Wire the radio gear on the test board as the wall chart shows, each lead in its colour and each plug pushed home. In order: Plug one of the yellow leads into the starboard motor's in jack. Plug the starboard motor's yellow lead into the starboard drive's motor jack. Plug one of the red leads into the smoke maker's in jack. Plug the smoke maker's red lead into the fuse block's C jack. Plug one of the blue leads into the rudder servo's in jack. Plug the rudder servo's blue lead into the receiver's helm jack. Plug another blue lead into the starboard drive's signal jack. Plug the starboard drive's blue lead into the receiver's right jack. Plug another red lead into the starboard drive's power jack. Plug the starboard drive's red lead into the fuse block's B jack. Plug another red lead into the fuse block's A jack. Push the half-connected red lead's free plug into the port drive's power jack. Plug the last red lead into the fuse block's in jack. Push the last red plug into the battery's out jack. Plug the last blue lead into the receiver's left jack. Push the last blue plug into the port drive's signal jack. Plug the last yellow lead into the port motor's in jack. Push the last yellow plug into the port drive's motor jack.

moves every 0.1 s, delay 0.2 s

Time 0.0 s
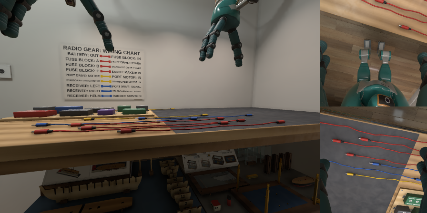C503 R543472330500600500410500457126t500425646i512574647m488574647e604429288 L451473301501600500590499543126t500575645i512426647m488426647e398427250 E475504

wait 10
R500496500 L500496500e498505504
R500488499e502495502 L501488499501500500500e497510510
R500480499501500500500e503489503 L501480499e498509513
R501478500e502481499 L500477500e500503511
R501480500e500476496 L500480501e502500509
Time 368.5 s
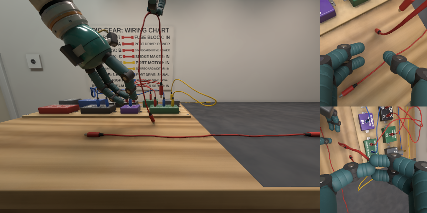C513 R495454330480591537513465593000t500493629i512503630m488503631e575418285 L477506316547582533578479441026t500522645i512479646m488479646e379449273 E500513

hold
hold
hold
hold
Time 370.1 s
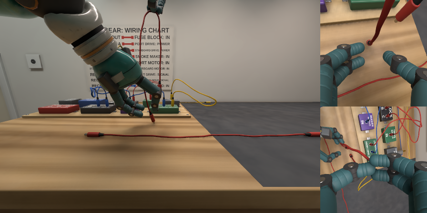C513 R495453330480591537513465593000t500493629i512503630m488503631e575418285 L489516318538575555592476469026t500522645i512479646m488479646e393460289 E500513

hold
L500500500
hold
hold
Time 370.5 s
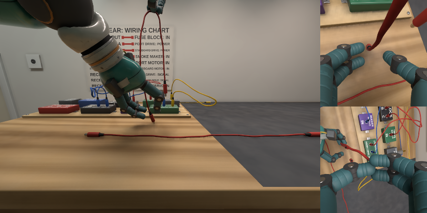C513 R495453330480591537513465593000t500493629i512503630m488503631e575418285 L490517320538574555592476469026t500522645i512479646m488479646e394462289 E500513

hold
hold
hold
hold
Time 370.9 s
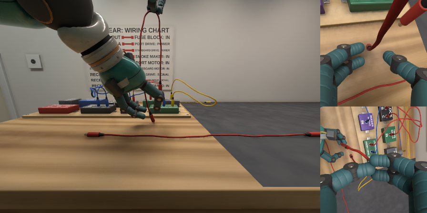C513 R495453330480591537513465593000t500493629i512503630m488503631e575418285 L490517320538574555592476469026t500522645i512479646m488479646e394462289 E500513

hold
hold
hold
hold
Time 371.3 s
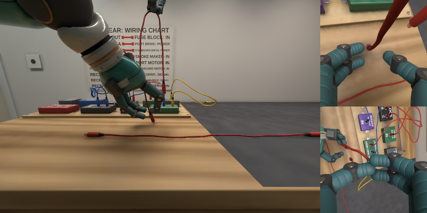C513 R495453330480591537513465593000t500493629i512503630m488503631e575418285 L490517320538574555592476469026t500522645i512479646m488479646e394462289 E500513

hold
hold
hold
hold
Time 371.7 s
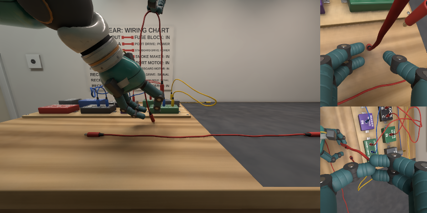C513 R495453330480591537513465593000t500493629i512503630m488503631e575418285 L490517320538574555592476469026t500522645i512479646m488479646e394462289 E500513

hold
L500504503499500500500
L501507505498500500500
L501509505e500501501
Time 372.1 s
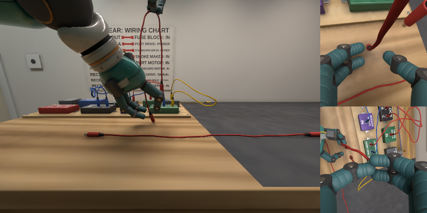C513 R495453330480591537513465593000t500493629i512503630m488503631e575418285 L490517320538574555592476469026t500522645i512479646m488479646e394462289 E500513

L502508504
L502507504
L502507503
L501504501
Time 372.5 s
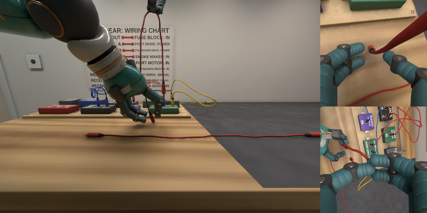C513 R495453330480591537513465593000t500493629i512503630m488503631e575418285 L490520322538575554592475470026t500522645i512479646m488479646e395463290 E500513

hold
hold
Lt500496500i500504500m500504500
Lt500495500i500505500
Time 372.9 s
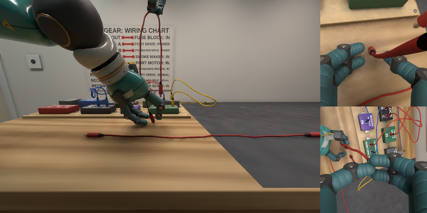C513 R495453330480591537513465593000t500493629i512503630m488503631e575418285 L491523322538575554592475470026t500522645i512479646m488479646e396464290 E500513

Lt500495500m500504500
Lt500495500i500505500m500505500
Lt500495500i500505500
Lt500495500i500505500m500505500
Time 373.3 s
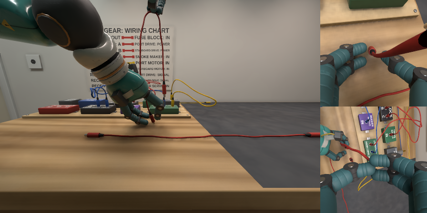C513 R495453330480591537513465593000t500493629i512503630m488503631e575418285 L491523322538575554592475470018t500518645i512483646m488483646e396465290 E500513

Lt500495500i500505500m500505500
Lt500495500i500505500m500505500
Lt500495500i500505500m500505500
Lt500501500i500500499m500505500
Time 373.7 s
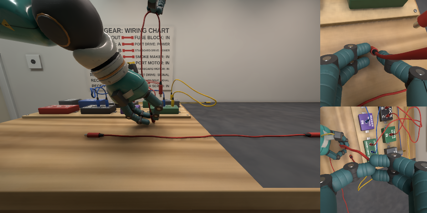C513 R495453330480591537513465593000t500493629i512503630m488503631e575418285 L491523322538575554592475470007t500512645i512488647m488488646e396465290 E500513

Li500500499m500505500
Lt500496498i500504498m500501499
Lt500491497i500507498m500503498
Lt500487495i500510497m500505497
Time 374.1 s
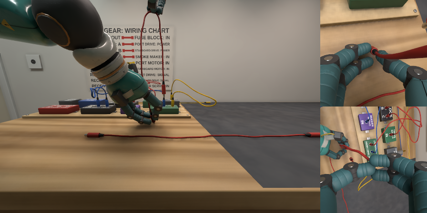C513 R495453330480591537513465593000t500493629i512503630m488503631e575418285 L491523322538575554592475470004t500512646i512488647m488493647e396464290 E500513

Li500511496
Li500512495
Lt500495498i500511496m500499500
Lt500498499i500509497m500498501
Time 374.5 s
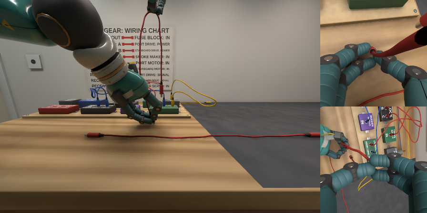C513 R495453330480591537513465593000t500493629i512503630m488503631e575418285 L491523322538575554592475470000t500507645i512488647m488497644e396464290 E500513

hold
Li500508497
hold
hold
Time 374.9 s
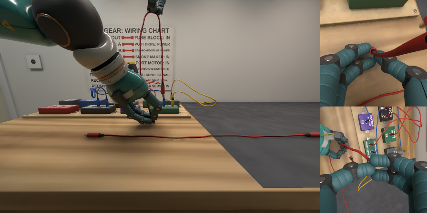C513 R495453330480591537513465593000t500493629i512503630m488503631e575418285 L491523322538575554592475470000t500509645i512489647m488496645e396464290 E500513

hold
hold
hold
hold
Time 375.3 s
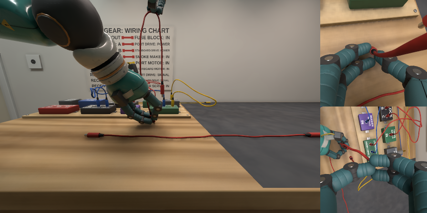C513 R495453330480591537513465593000t500493629i512503630m488503631e575418285 L491523322538575554592475470000t500509645i512489647m488496645e396464290 E500513

R514492500499505503500 L498484502
R527484500498510506500 L495469505499501500500
R529479500497511507500 L492464509498502502500
R523478503497511507500 L488466513498502503500
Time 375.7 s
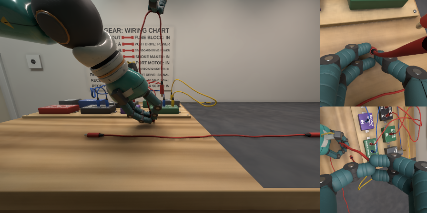C513 R496453330479591537514465593000t500493629i512503630m488503631e577418284 L491522322538575554592475470000t500509645i512489647m488496645e395463290 E500513

R517477505497512507500e510493490 L484468516497503504500e491473488
R513477505497512507500 L483469517496503504500e492476489
R510477504497511507500e502495495 L484468516497503504500e494480490
R507478504497511506500e499495495 L484469517497503504500
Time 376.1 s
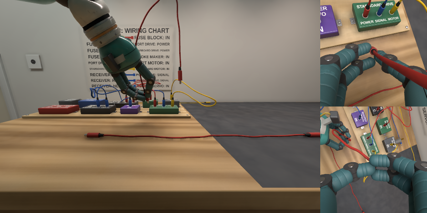C513 R507444331476590537533472590000t500493629i512503630m488503631e584417280 L486507327537578551592477468000t500509645i512489647m488496645e391451285 E500513

R503484504498512506500 L482473519497503504500
R497490505498512507500 L480478521497503504500
R492499507498511507500 L477487523497503504500
R488506508497511507500 L474494526497503504500
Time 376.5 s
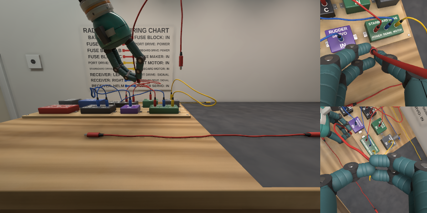C513 R511433333473589538553481582000t500493629i512503630m488503631e584414278 L478492336535583544591481464000t500509645i512489647m488496645e389444281 E500513

R483511508497512507500 L473498527497503504500
R480513507498512507500 L473499528497503504500
R477514505498511507500 L473500528497503504500
R476515505498511507500 L473500528497503505500
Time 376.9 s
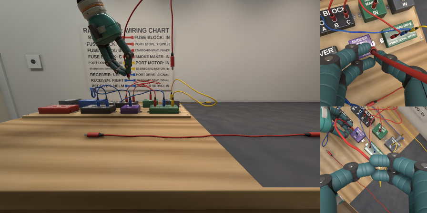C513 R506435336470587539569491572000t500493629i512503630m488503631e581414280 L467488347532587539591484460000t500509645i512489647m488496645e388444281 E500513

R474517503498511507500 L473501527497503505500
R472519500497511508500e486500505 L474503526498503504500
R473525496497511507500 L478509523498503504500
R476531492498511507500 L482516519497503504500
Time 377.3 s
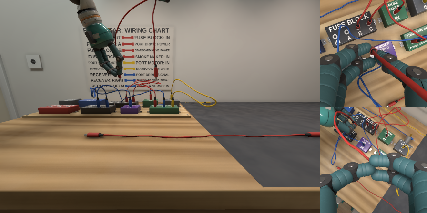C513 R495441339468585541581502559000t500493629i512503630m488503631e576416283 L454488359528590532589488457000t500509645i512489647m488496645e391446283 E500513

R481539491498511507500 L488526513497503504500i500508497
R485543491498510507500 L492532509498502503500
R487544494497510507500e497508506 L493535508499501502500e503511505
R489538498497510507500 L493533508t500495498i500506498
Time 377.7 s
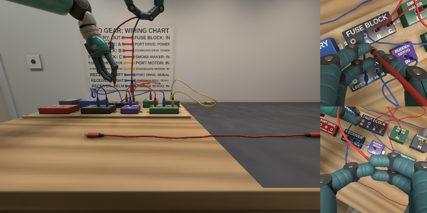C513 R484455336466583544589513544000t500493629i512503630m488503631e572418285 L446495367524593527588491453000t500509645i512489647m488496645e395450287 E500513

R494522500499507504500 L495520504
L498507501
R500500500 L500500500
hold
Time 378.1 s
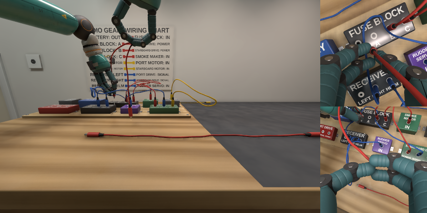C513 R480470335465582546593522531000t500493629i512503630m488503631e571421288 L443508369523594525587492452000t500509645i512488647m488496645e395454289 E500513

hold
hold
hold
hold
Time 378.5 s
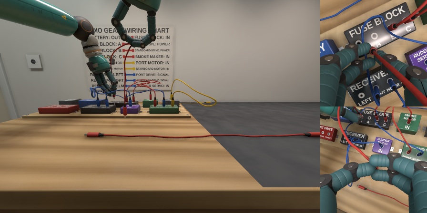C513 R480470335466582546593522531000t500493629i512503630m488503631e571421288 L443508370523594526587492452000t500509645i512488647m488496645e395454289 E500513

hold
hold
hold
hold
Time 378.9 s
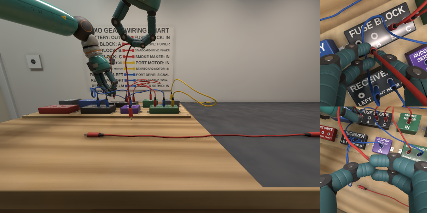C513 R480470335466582546593522531000t500493629i512503630m488503631e571421288 L443508369523594526587492452000t500509645i512488647m488496645e395454289 E500513

hold
hold
hold
hold
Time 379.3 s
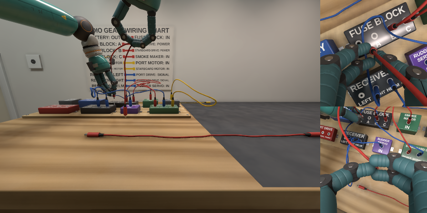C513 R480470335466582546593522531000t500493629i512503630m488503631e571421288 L443508369523594526587492452000t500509645i512488647m488496645e395454289 E500513

hold
hold
hold
hold
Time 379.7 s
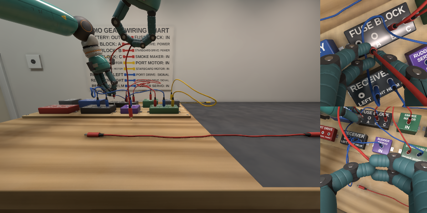C513 R480470335466582546593522531000t500493629i512503630m488503631e571421288 L443508369523594526587492452000t500509645i512488647m488496645e395454289 E500513

hold
hold
L505502505
L510503510501500501500
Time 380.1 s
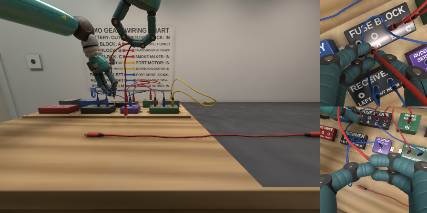C513 R480470335466582546593522531000t500493629i512503630m488503631e571421288 L443508369523594526587492452000t500509645i512488647m488496645e395454289 E500513

L510504510
L507505507
L504505504
L502505502
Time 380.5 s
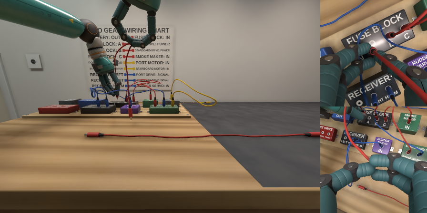C513 R480470335466582546593522531000t500493629i512503630m488503631e571421288 L446509373522594527587493452000t500509645i512488647m488496645e399455291 E500513

L501505501
L500505500
L500505500
L500504500
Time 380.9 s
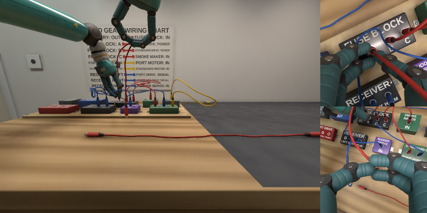C513 R480470335466582546593522531000t500493629i512503630m488503631e571421288 L448511374522594527587493452000t500509645i512488647m488496645e400456292 E500513

L500503500
hold
Lt500495498i500508497
Lt500493497m500501499
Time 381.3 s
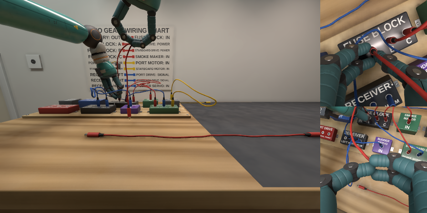C513 R480470335466582546593522531000t500493629i512503630m488503631e571421288 L448513374522594527587493452000t500509645i512488647m488496645e400457292 E500513

Lt500492497i500509497m500502499
Li500510496
Lt500491496i500511496m500503499
Lt500491496
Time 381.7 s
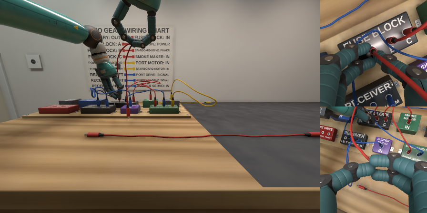C513 R480470335466582546593522531000t500493629i512503630m488503631e571421288 L448513374522594527587493452000t500508645i512488647m488496645e400457292 E500513

hold
hold
Lt500491496
Lt500490495i500512495
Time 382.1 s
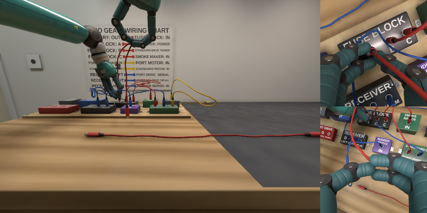C513 R480470335466582546593522531000t500493629i512503630m488503631e571421288 L448513374522594527587493452000t500508645i512488647m488498644e400457292 E500513

Lt500483491i500518492m500508496
L500501500t500477486i500523489m500513493
L501501500t500477486m500513493
Li500524489
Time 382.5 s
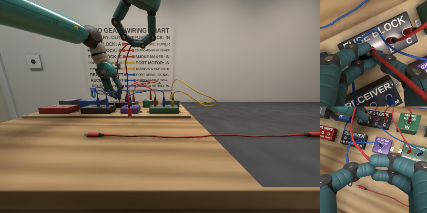C513 R480470335466582546593522531000t500493629i512503630m488503631e571421288 L448513374522594527587493452000t500507644i512488647m488498644e400457292 E500513

L501503499
L501505499m500510494
L500508500500501500500
L500511500
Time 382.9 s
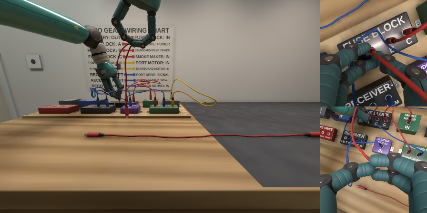C513 R480470335466582546593522531000t500493629i512503630m488503631e571421288 L448513374522594527587493452000t500505644i512488648m488501643e400457292 E500513

L500510499
L500509499
hold
hold
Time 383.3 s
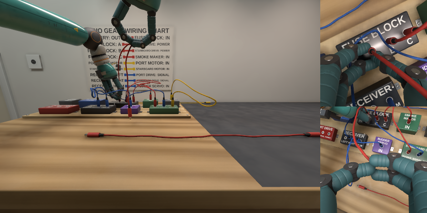C513 R480470335466582546593522531000t500493629i512503630m488503631e571421288 L448515374522593528587494451000t500505643i512488648m488501643e400458292 E500513

hold
hold
hold
hold
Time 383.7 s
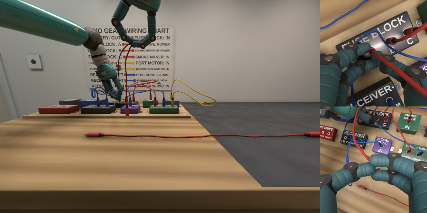C513 R480470335466582546593522531000t500493629i512503630m488503631e571421288 L448515374522593528587494451000t500505643i512488648m488501643e400458292 E500513

hold
hold
hold
hold
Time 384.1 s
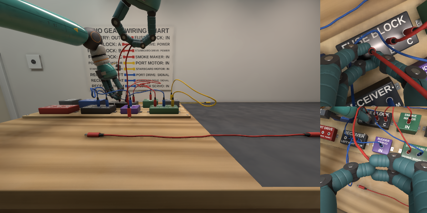C513 R480470335466582546593522531000t500493629i512503630m488503631e571421288 L448515374522593528587494451000t500505643i512488648m488501643e400458292 E500513

hold
hold
L500509498
hold
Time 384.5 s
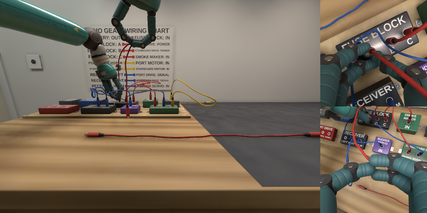C513 R480470335466582546593522531000t500493629i512503630m488503631e571421288 L448515374522593528587494451000t500505643i512488648m488501643e400458292 E500513

L501509497
L501509497
hold
hold
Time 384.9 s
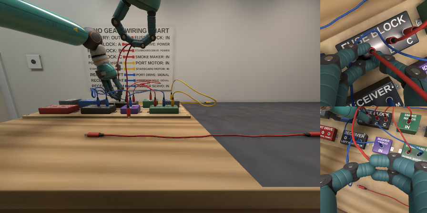C513 R480470335466582546593522531000t500493629i512503630m488503631e571421288 L448515374522593528587494451000t500505643i512488647m488501643e399458292 E500513

hold
L500509499
L499509500
hold
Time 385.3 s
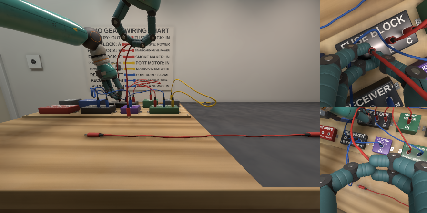C513 R480470335466582546593522531000t500493629i512503630m488503631e571421288 L448515374522593529587494451000t500505643i512488647m488501643e399458292 E500513

L500509500
hold
hold
hold
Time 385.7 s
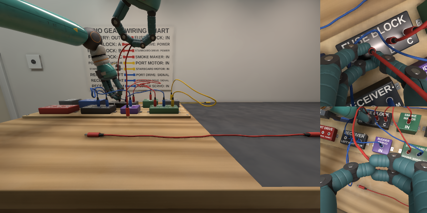C513 R480470335466582546593522531000t500493629i512503630m488503631e571421288 L448515374522593528587494451000t500505643i512488647m488501643e400458292 E500513

hold
hold
hold
hold
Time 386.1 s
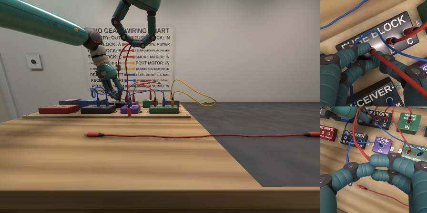C513 R480470335466582546593522531000t500493629i512503630m488503631e571421288 L448515374522593528587494451000t500505643i512488647m488501643e400458292 E500513

hold
hold
hold
hold
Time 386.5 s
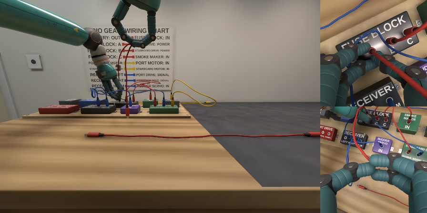C513 R480470335466582546593522531000t500493629i512503630m488503631e571421288 L448515374522593528587494451000t500505643i512488647m488501643e400458292 E500513

hold
hold
hold
L500509498
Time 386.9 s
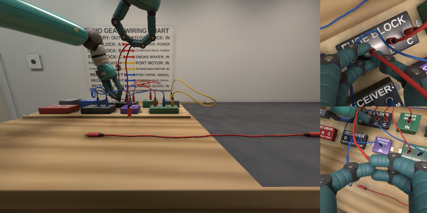C513 R480470335466582546593522531000t500493629i512503630m488503631e571421288 L448515374522593528587494451000t500505643i512488647m488501643e400458292 E500513

L501509498
L502509498
hold
L502506498
